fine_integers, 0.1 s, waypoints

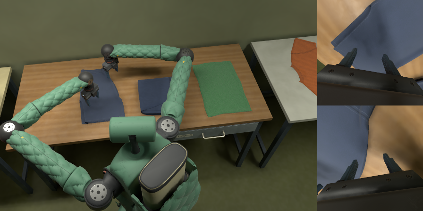R 726 -412 211, 0 0 -100, 7 -100 0, 74. L 640 -162 212, -1 0 -100, 11 -99 0, 74. Base. Camera -462 380 1656, 41 -44 -80, -74 -67 -2
72650,-41178,21139,-31376,-1064,-19,7424,63963,-16231,21179,31324,1772,-96,7410,0,0,0

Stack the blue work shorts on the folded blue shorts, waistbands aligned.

70671,-39823,21025,-31125,-3964,0,7424,66897,-15094,21073,30997,4971,15,7410,-35,-59,1
